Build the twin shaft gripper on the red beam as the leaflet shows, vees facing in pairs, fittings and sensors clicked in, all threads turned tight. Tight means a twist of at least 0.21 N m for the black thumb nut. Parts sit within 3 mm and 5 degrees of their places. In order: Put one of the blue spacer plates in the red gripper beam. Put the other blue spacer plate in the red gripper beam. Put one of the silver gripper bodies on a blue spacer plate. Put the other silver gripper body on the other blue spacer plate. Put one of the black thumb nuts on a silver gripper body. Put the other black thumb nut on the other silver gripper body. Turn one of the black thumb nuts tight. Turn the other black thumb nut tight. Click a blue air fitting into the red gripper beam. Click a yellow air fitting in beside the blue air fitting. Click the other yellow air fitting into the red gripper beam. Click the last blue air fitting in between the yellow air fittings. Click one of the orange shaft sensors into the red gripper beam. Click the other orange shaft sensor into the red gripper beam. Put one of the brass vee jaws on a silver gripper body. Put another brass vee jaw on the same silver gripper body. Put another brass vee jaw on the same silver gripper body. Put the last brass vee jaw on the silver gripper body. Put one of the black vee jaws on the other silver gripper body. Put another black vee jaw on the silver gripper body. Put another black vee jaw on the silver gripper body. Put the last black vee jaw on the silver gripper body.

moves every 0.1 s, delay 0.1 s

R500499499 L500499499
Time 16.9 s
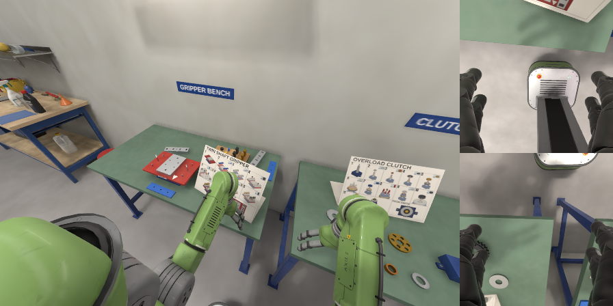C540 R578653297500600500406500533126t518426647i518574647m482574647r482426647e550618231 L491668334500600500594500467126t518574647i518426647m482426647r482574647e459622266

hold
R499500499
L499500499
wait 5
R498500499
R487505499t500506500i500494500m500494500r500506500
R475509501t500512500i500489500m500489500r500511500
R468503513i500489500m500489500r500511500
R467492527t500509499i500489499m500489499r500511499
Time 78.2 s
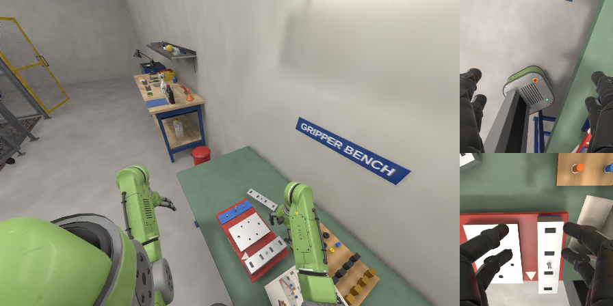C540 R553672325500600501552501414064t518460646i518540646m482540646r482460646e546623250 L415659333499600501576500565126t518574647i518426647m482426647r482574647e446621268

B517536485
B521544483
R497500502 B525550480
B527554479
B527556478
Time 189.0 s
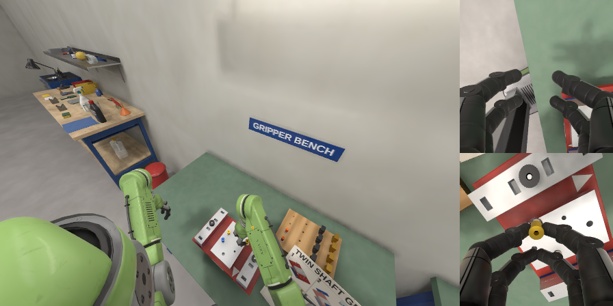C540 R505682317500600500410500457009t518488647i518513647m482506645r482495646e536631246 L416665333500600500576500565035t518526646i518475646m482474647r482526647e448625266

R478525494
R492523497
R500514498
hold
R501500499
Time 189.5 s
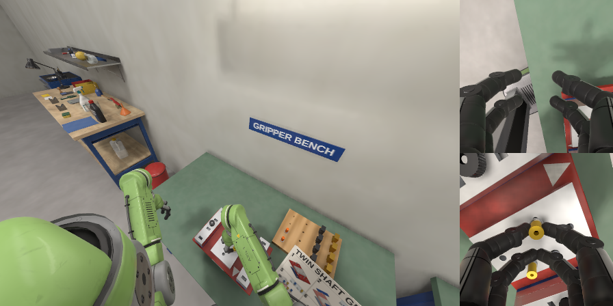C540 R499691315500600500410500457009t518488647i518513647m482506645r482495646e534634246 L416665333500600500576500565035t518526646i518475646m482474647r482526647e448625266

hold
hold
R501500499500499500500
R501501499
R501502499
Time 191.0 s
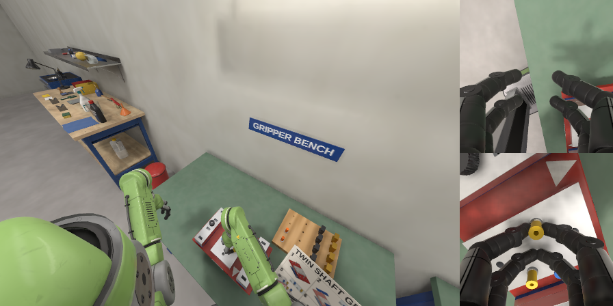C540 R499695316500600500410500456009t518488647i518513646m482506645r482495646e534635247 L416665333500600500576500565035t518526646i518475646m482474647r482526647e448625267

R501503499t500522489i500468482m500473483r500527483
R501506499t500530482i500458472m500463473r500537472
R501509498i500458471m500462472r500538471
R501512498t500530482
R501515498
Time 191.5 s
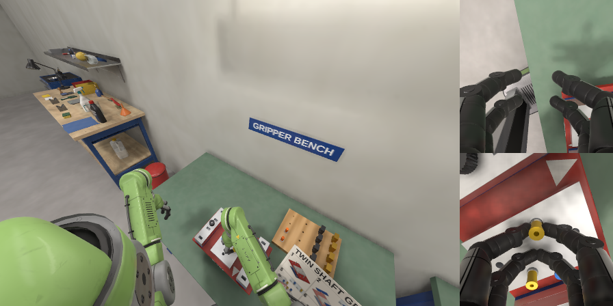C540 R499696317500600500410500456008t519489646i518512645m482505645r482496645e534635248 L416665333500600500576500565035t518526646i518475646m482474647r482526647e447625267

R501516498
hold
R501514498
R501509498
R501504498
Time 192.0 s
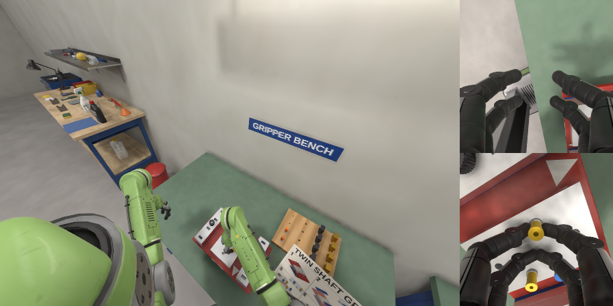C540 R499696316501600500410501456008t519488646i518512645m482505645r482496645e533635248 L416665333500600500576500565035t518526646i518475646m482474647r482526647e447625267

R501500498
R501497499
R501495499
R501494499
hold
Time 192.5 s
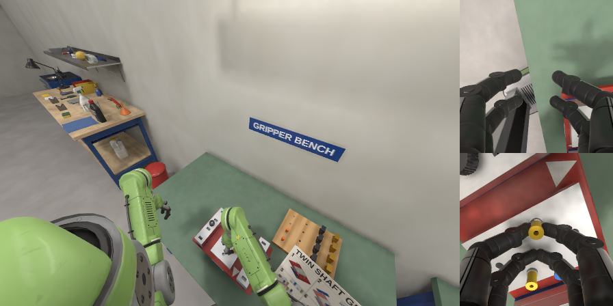C540 R500695315501600500410500456008t519489646i518512646m482505645r482496645e534635246 L416665333500600500576500565035t518526646i518475646m482474647r482526647e448624266

hold
hold
R500496499t500523487i500466480m500470480r500530480
R500497499t500508497i500487495m500489495r500511495
Rt500499500i500501500m500501500r500499500
Rt500499500i500501500
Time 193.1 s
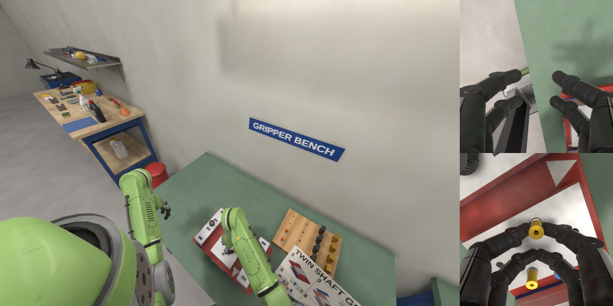C540 R499695315500600500410500456011t519487647i518514647m482506646r482495646e534635246 L416665333500600500576500565035t518526646i518475646m482474647r482526647e448625266

Rt500499499i500501499m500501499r500499499
R501498498499501500500t500498499i500501499m500501499r500499499
R501489498t500495499i500505499m500507500r500493500
R502477499t500488500i500511500m500515501r500484501 L503499499
R504463502t500487500i500513500m500516501r500483501 L515500501500501500500
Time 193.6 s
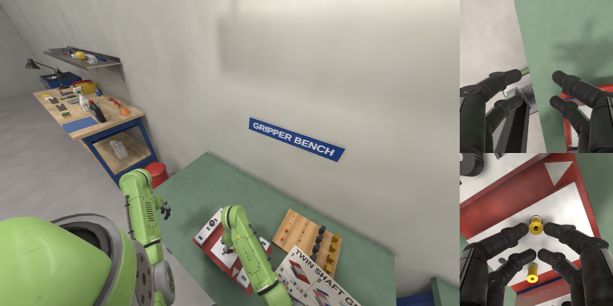C540 R500688315500600500410500457027t519478646i518521646m482516646r482484646e534634246 L417665333500600500576500565035t518526646i518475646m482474647r482526647e448625266

R508455505t500493501i500507501 L529502504500502500500e506499496
R517454513t500499500i500502500m500507500 L542504507500505500500
R525460520r500497500 L551505508500508500500
R532470528 L555506509500512500500
R538480531 L555506509501515499500
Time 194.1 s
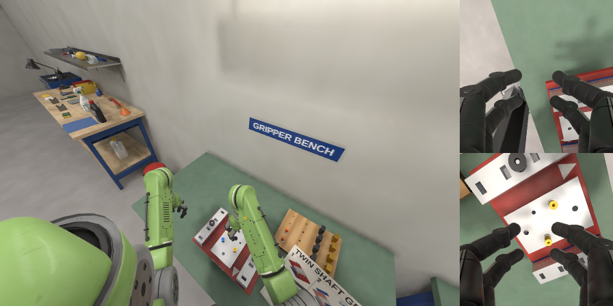C540 R510668325500600500410500457036t519474646i518526646m482525646r482475646e535624254 L439668337499600499583501555035t518526646i518475646m482474647r482526647e452626265

R543485528 L555506505501517499500
R547487521 L555505501500518499500
R550487511e516487506 L555505498500518499500
R553487502 L556505496501518499500
R553488494 L556505493501518499500
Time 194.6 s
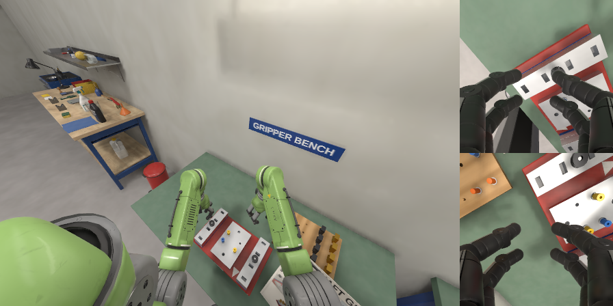C540 R538660334500600500410499457036t519474646i518526646m482526646r482475646e543617260 L471671338499600500598501522035t518526646i518475646m482474647r482526647e455628265

R552488490 L556506492500518499500
R551489485 L555506491500518499500
R550489482 L554506491500518499500
R549490479 L554506490500518498500
R547491476 L555505489500518498500
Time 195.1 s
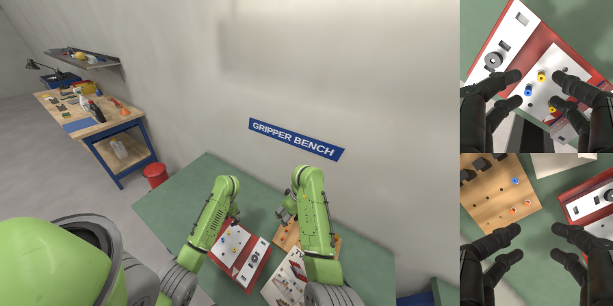C540 R565654325499600500410500457036t519474646i518526646m482526646r482475646e551613253 L501675333499600500599501489035t518526646i518475646m482474647r482526647e461629268

R546492473e512499485 L554506487500517499500
R545492470e511503486 L553506487500517499500e511502506
R543493467e509502485 L553505487500518499500e523498510
R541495465 L554505487500518499500e527498511
R539497463 L554507487500518499500
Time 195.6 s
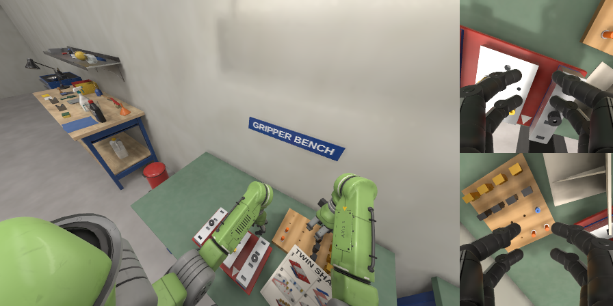C540 R587650311500600500410500457036t519474646i518526646m482526646r482475646e556612244 L527677327499600500592501460035t518526646i518475646m482474647r482526647e473628274

R537497461 L553508487500518498500
R535499458499499499500 L553508487500518498500
R532500456 L552510487500518498500
R529501455 L551512487500516498500
R528503454 L550515487501514498500
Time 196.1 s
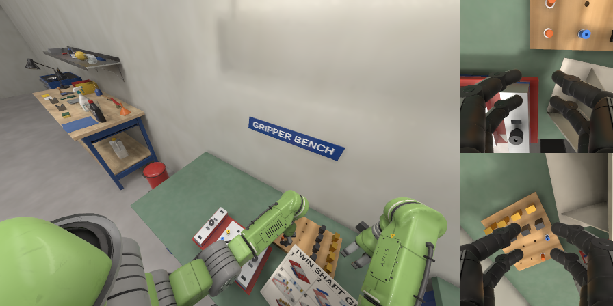C540 R606649288500600501410500456036t519474646i518526646m482526646r482475646e557614234 L555683320499600499574501433035t518526646i518475646m482474647r482526647e491624279

R527505454 L548519488501511498500
R526508454500500500500 L544524489500508498500
R525513455 L531528493
R523517460 L517529496
R516522471 L506519499501501498500
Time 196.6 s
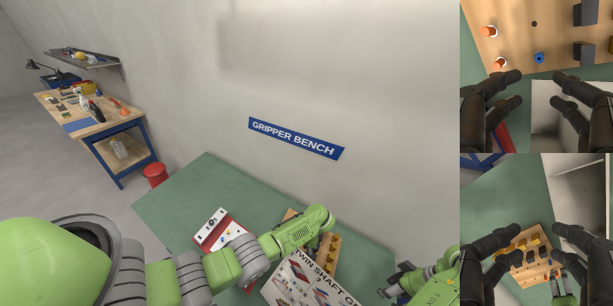C540 R621657263499600501410500456036t519474646i518526646m482526646r482475646e556617228 L575698315499600499565500424035t518526646i518475646m482474647r482526647e507619282

R508523482
R502514492
hold
hold
hold
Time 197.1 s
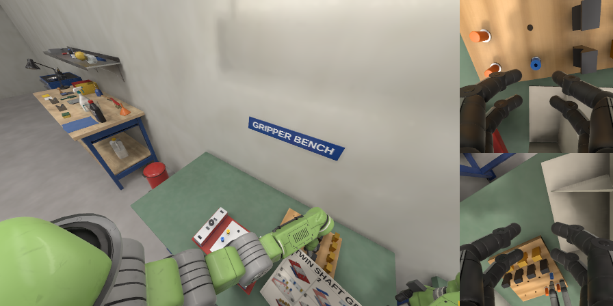C540 R623662260500600501410500456036t519474646i518526646m482526646r482475646e556622227 L576699315500600500565500424035t518526646i518475646m482474647r482526647e508620282

hold
hold
L498499499
L497499500
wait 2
R498499500 L499499499
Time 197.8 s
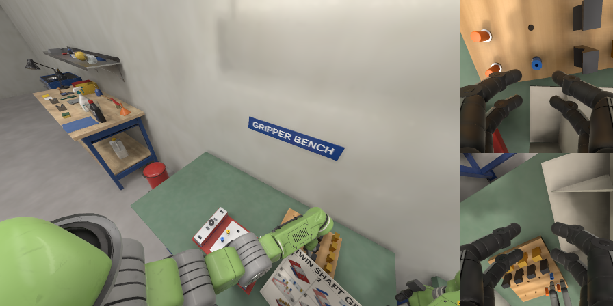C540 R623662260500600501410500456036t519474646i518526646m482526646r482475646e556622227 L575699316500600500565500424035t518526646i518475646m482474647r482526647e507620282

hold
L499506499t500496500i500505500m500505500r500495500
L499517499500499500500
L498525499t500496500m500505500r500494500
L499526499t500496500i500505500m500505500r500494500
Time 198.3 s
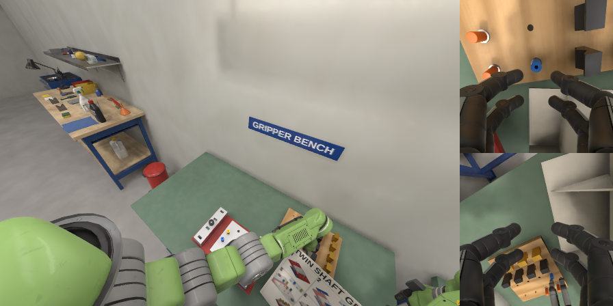C540 R623662260500600501410500456036t519474646i518526646m482526646r482475646e556622227 L575704315500600500565500424028t518522646i518478646m482478647r482522647e509620283

L499521499t500496500i500505500m500505500r500494500
L499514499t500496500m500505500r500494500
L498508499t500496500i500505500m500505500r500494500e507491504
L498502500500501500500t500496500i500505500m500505500r500494500e505492503
Lt500496500i500505500m500505500r500494500e502496501
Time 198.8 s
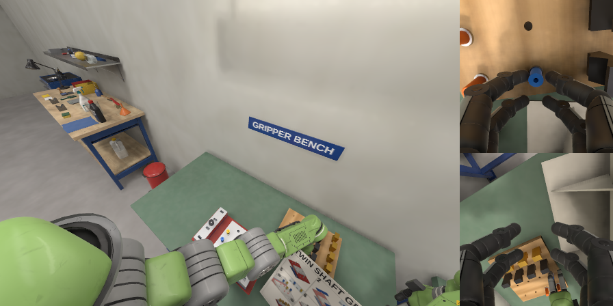C540 R623662260500600501410500456036t519474646i518526646m482526646r482475646e556622227 L575713315500600500565500424015t518516646i518485647m482485647r482513647e513616285

Lt500496501i500505500m500505500r500494500
Lt500501501i500499500m500505500r500494500
Lt500501500m500505500r500494500
Li500500499m500505500
Lt500497499i500502499m500501499r500498499
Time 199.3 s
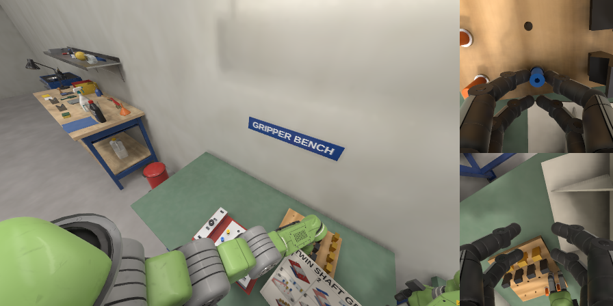C540 R623662260500600500410500456036t519474646i518526646m482526646r482475646e556622227 L575713315499600500565500424014t518516647i518485647m482492647r482506647e513616285

L499499499500499500500t500492497i500510496m500508496r500492495
L498498499t500487495i500517493m500515492r500484491
L498495499t500485494i500521491m500519490r500481489
L498492499
L498486499
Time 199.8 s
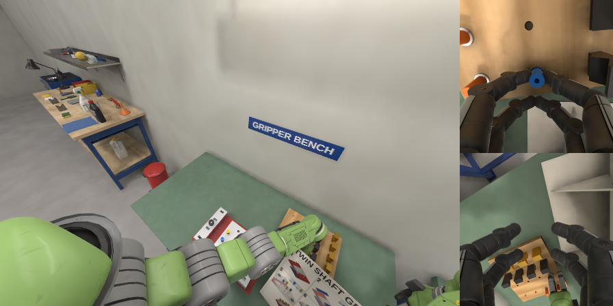C540 R623662260500600500410500456036t519474646i518526646m482526646r482475646e556622227 L575712315499600500566500425009t518513646i518487646m482493646r482504646e512617284

L497477499e488509495
L493467500500496500500
L487459500500488500500
L480458500500479500500
L476465500500470500500
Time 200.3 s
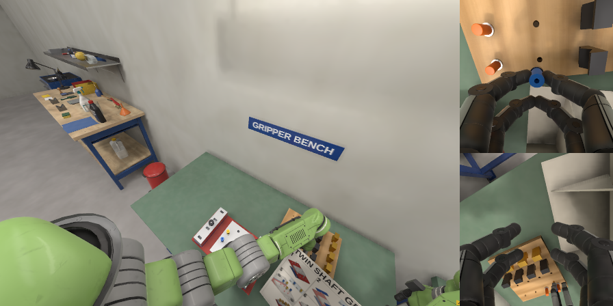C540 R623662260500600501410500456036t519474646i518526646m482526646r482475646e556622227 L571694316501600500577500437009t518513646i518487646m482493646r482504645e501623280

L472473501499464501500
L470478502499463501500
L468481502499463501500
L465485502499462501500
L464488501500463502500
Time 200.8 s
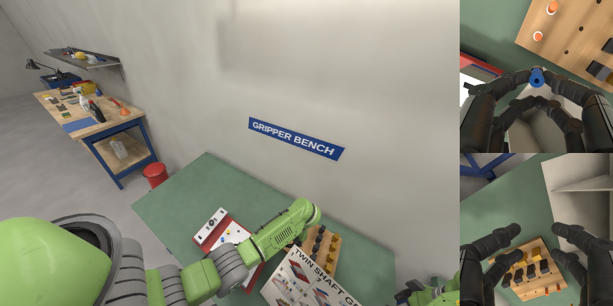C540 R623662260500600501410500456036t519474646i518526646m482526646r482475646e556622227 L557683316501600500600499492009t518513646i518487646m482493646r482504645e488628277

L463490501500463502500
L463492502499463501500
L463494502499463501500
L462495502500463501500
L462496502500462501500
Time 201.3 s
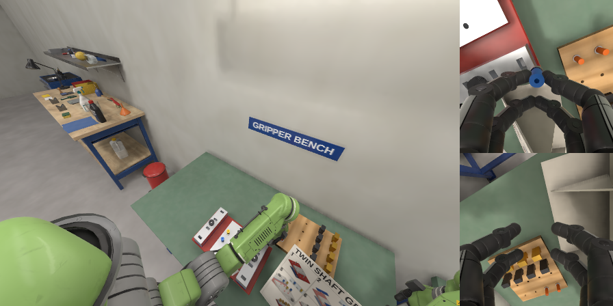C540 R623662260500600501410500456036t519474646i518526646m482526646r482475646e557622227 L538678317501600500582499557009t518513646i518487646m482493646r482504645e475633272

L462499502499462501500
L462502502499463501500
L461510502500467501500
L462521502500474501500
L471527501500483501500
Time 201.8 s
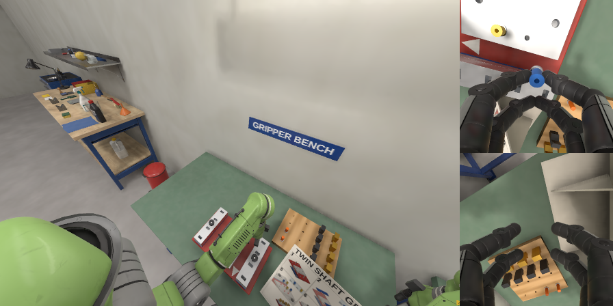C540 R623662260500600501410500456036t519474646i518526646m482526646r482475646e557622227 L517680319501600500530499595009t518513646i518487646m482493646r482504645e463639265

L485527500
L495520500500498501500
L499509499
hold
L499499499
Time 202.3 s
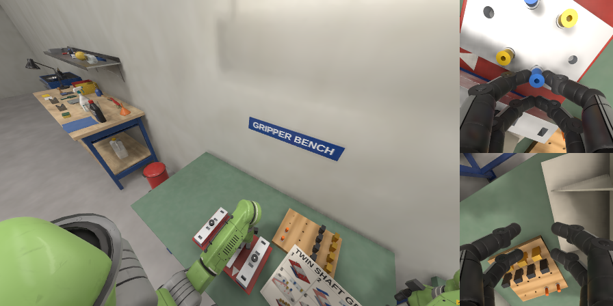C540 R623662260500600500410500456036t519474646i518526646m482526646r482475646e557622227 L512690319500600500520500598009t518513646i518487646m482493646r482504645e460642263

hold
hold
hold
L499501500500501500500
L499503500
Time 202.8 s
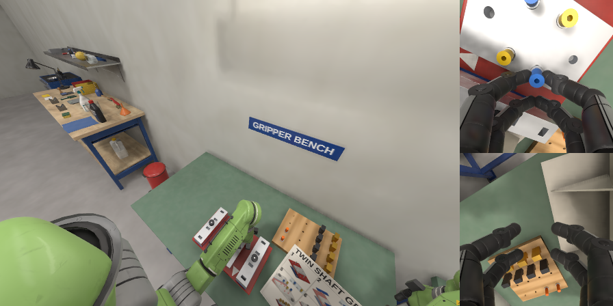C540 R623662260500600501410500456036t519474646i518526646m482526646r482475646e557622228 L512690319500600500520500598009t518513646i518487646m482493646r482504645e461642263

L499504499
L499504499
L498504499
L498504499
L499504499
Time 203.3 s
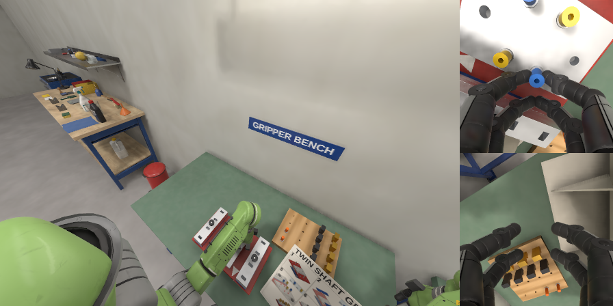C540 R623662260500600501410500456036t519474646i518526646m482526646r482475646e557622227 L512693319500600500521500598009t518513646i518487646m482493646r482504645e460642263

L500504500
L499504500
L499504499
hold
hold
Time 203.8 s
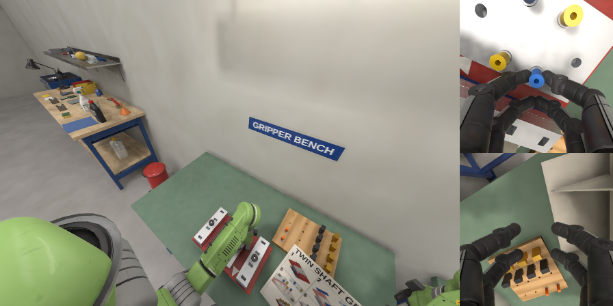C540 R623662260500600501410500456036t519474646i518526646m482526646r482475646e557622228 L512694319500600500521500598009t518512646i518487646m482493646r482504645e460643263

hold
L498504499t500484492i500524488m500522488r500478487
L498506499t500475486i500536477m500533477r500467476
L499510499t501472483i500541473m500538472r500462471
L499513499
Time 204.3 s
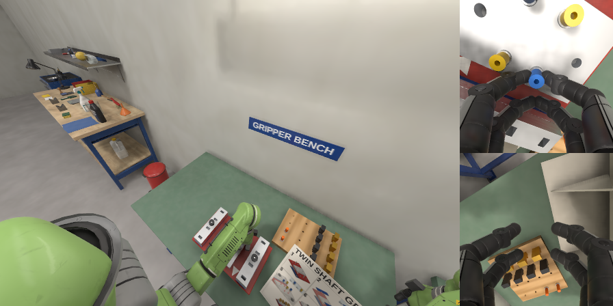C540 R623662260500600501410500456036t519474646i518526646m482526646r482475646e557622228 L512695320500600501520499598008t518511645i518488645m482494645r482503645e460643264

L498515499t500472483i500540474
L498515499
L498515499
hold
L498510499
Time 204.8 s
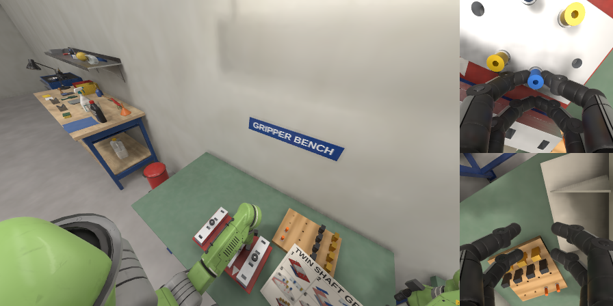C540 R623662261500600501410500456036t519474646i518526646m482526646r482475646e557622229 L513696321499600501520499598008t518510644i518487644m482494645r482503645e461643265

L498504498
L498500498
L498497499
L498495499
L499494499
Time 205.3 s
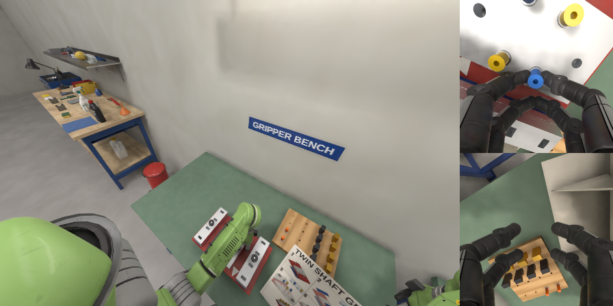C540 R623662260500600500410500456036t519474646i518526646m482526646r482475646e557622227 L512695319499600500521500598008t518511645i518487645m482494645r482503645e460643263

hold
L499495499
hold
hold
L499497499500501500500t500485493i500523489m500521489r500479488
L499498499t500501500i500501500m500501500r500499500
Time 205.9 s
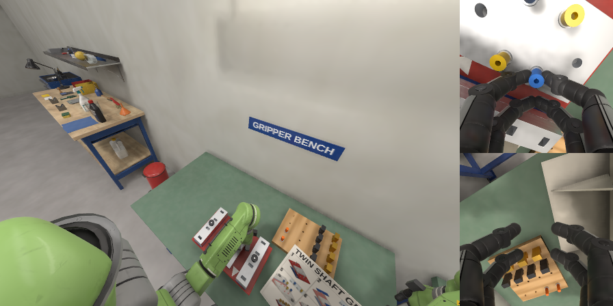C540 R623662260500600500410500456036t519474646i518526646m482526646r482475646e557622227 L512694319500600500521500598008t518512645i518488646m482494645r482503645e460643262

Li500499500m500499500r500501500
Lt500501500i500499500m500499500r500501500
Lt500501499i500499499m500499499r500501499
L499498499t500502499i500498499m500498499r500502499
R499500499 L499488499t500510500i500491499m500488500r500513500
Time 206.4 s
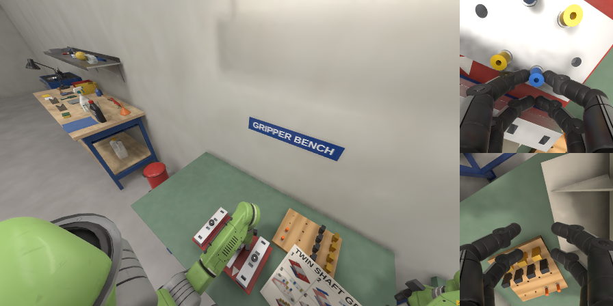C540 R623662260500600500410500456036t519474646i518526646m482526646r482475646e557622227 L512694319500600500521500598014t518515645i518484646m482491645r482506645e460643263

L500477500500502500500t500511501i500488500m500485501r500517501
L508470501500509500500t500508501i500491500r500516501
L517469502500517500500t500502501i500497501
L522477504500527500500
L524487505500535500500
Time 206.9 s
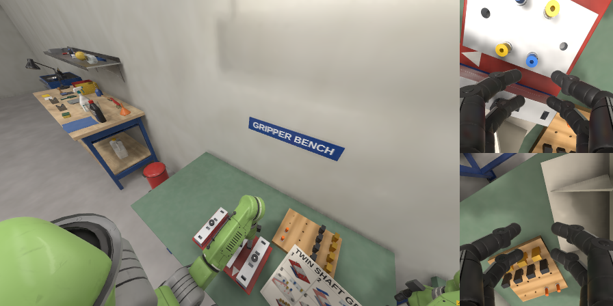C540 R623662260500600501410500456036t519474646i518526646m482526646r482475646e557622228 L517681320501600500539500592034t518525647i518474646m482477646r482523646e466637268

L525494504500538500500m500499500
L525497504500538500500
L524499504500538500500
L524501504500538499500
L524502504500538499500t500501500
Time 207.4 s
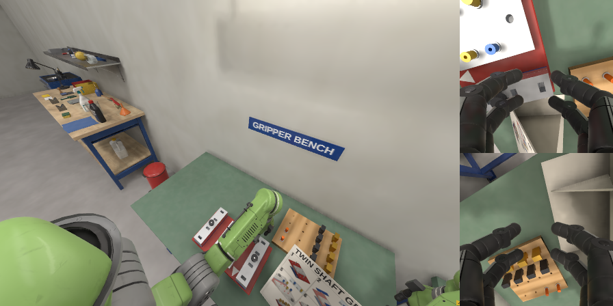C540 R623662260500600500410500456036t519474646i518526646m482526646r482475646e557622227 L532679323499600499593501538032t518524647i518475647m482476647r482524646e475632274

L523503504500539499500
L523504504500538499500
L523505504501538499500
L524506504501539499500
L523508504500538499500
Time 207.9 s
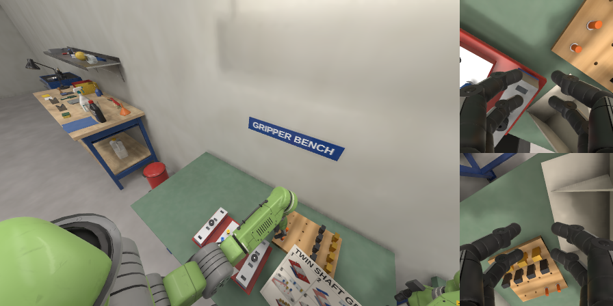C540 R623662260500600500410500456036t519474646i518526646m482526646r482475646e556622227 L544681325499600500596501473033t518525647i518476647m482476647r482524646e485627279

L522510504500538499500
L521512504500538498500
L520517504500537498500
L518523503500534499500
L513529502501522499500
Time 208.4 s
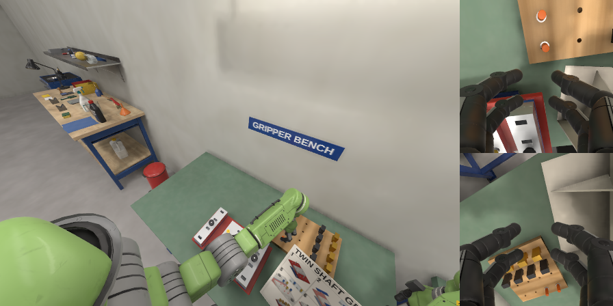C540 R623662260500600501410500456036t519474646i518526646m482526646r482475646e556622227 L558691328499600499550500414033t518525647i518476647m482476647r482524646e495623284

L508531501501509499500
L502520500
hold
hold
L498500499500500499500
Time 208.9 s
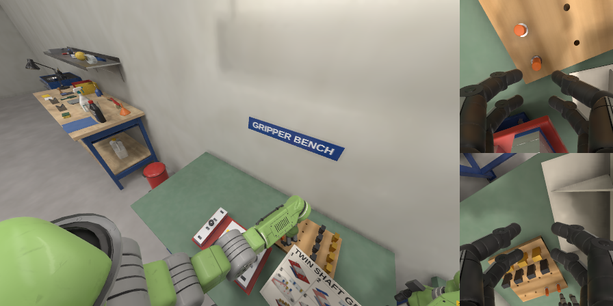C540 R623662260500600500410500456036t519474646i518526646m482526646r482475646e556622227 L560699328499600500543500410033t518525647i518476647m482476647r482524646e497624285

hold
L499502500t500496500i500503500m500503500r500498500
L499512500t500494500i500505500m500505500r500496500
L498522499500500499500i500505500
L498525499t500494500i500505500m500505500r500496500
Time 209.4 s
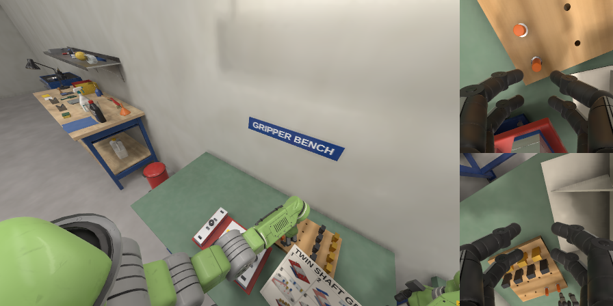C540 R623662260500600501410500456036t519474646i518526646m482526646r482475646e556622227 L560704328500600499543500410025t518520647i518479647m482479647r482521646e498625286

L498523500t500494500i500505500m500505500r500496500
L499517500501499499500t500494500i500505500m500505500r500496500
L499510499t500494500i500506500m500505500r500496500
L499505499500501499500t500494500i500506500m500505500r500496500
Lt500499500i500506500m500505500r500496500
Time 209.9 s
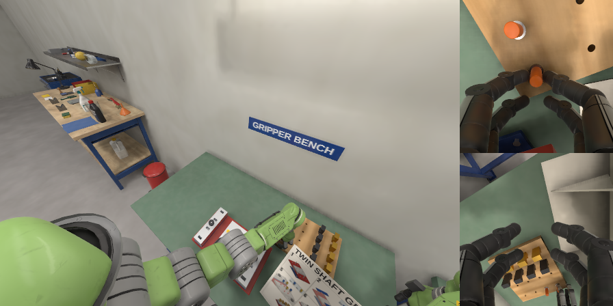C540 R623662260500600501410500456036t519474646i518526646m482526646r482475646e556622227 L560713328501600500543500410011t518512647i518485647m482486647r482516646e499625287

L498500499500500500500i500501499m500505500r500496500
L498500499m500505500r500496500
Lm500505500r500496500
Lm500505500r500496500
Lm500505500r500496500
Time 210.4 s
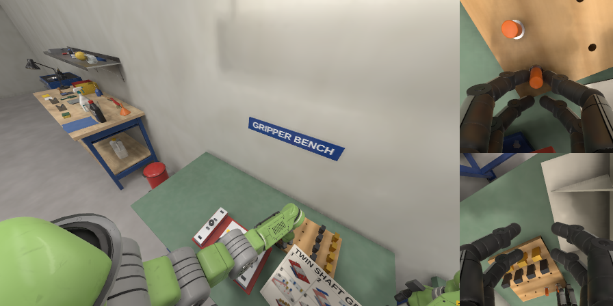C540 R623662260500600500410500456036t519474646i518526646m482526646r482475646e556622227 L560713328500600500543500410012t518513647i518485647m482492647r482511646e499625287

Lr500496500
L499498500r500495500
L499497500t500498499r500497500
L499494500t500493497i500508497m500509495r500493496
L498490499t500488495i500515494m500516492r500486493
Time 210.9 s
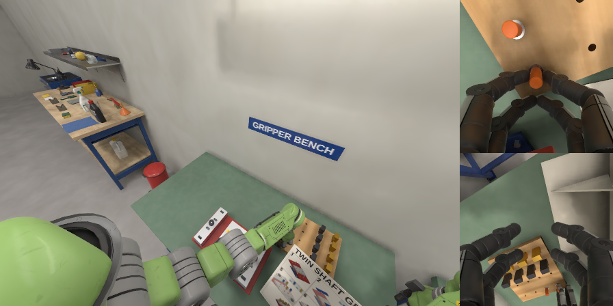C540 R623662260500600501410500456036t519474646i518526646m482526646r482475646e556622227 L560712328500600500543500410012t518513647i518485647m482494647r482508647e499625287

L498482499t500485493i500521490m500521488r500481489
L497472499500498500500i500520491
L491461499500494500500
L484454499500488500500
L475454500500479500500
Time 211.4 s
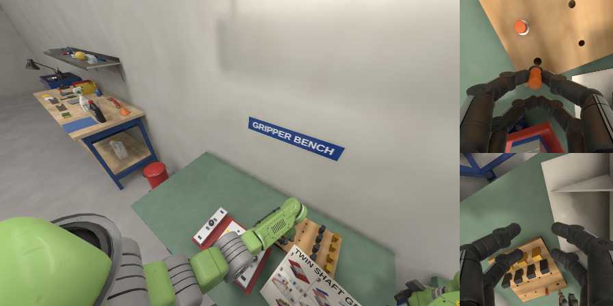C540 R623662260500600500410500456036t519474646i518526646m482526646r482475646e556622227 L556695328501600500551500414009t518511646i518486646m482496646r482507646e492626283

L466460500499472501500
L458468500499469501500
L453475500499468501500
L449482500499467501500
L447488500499467502500
